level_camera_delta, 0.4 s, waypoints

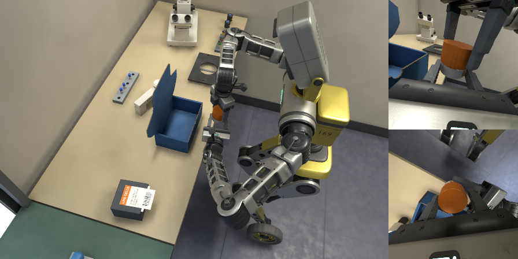R 136 979 805, 0 100 -1, 45 -1 -89, 68. L 134 1016 806, 16 0 99, 99 0 -16, 54. Base. Camera 1112, 2 81 59, 100 -3 0

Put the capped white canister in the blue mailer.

R500500500500500500479 L500500500500500500489
